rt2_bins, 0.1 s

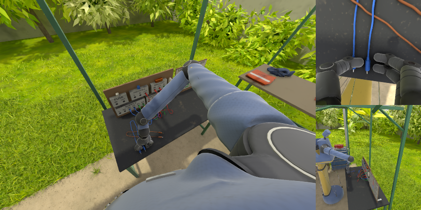R 466 -50 5, -1 11 -99, 12 -99 -11, 24, tips 0 -23 158, 15 23 160, -15 23 160. Base. Head -23 49. Camera 128 -36 913, 60 -26 -76, -40 -92 0

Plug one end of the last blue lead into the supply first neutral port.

0 128 128 129 128 128 128 224 128 132 128 128 124 128 128 124 128 128 128 128 128 128
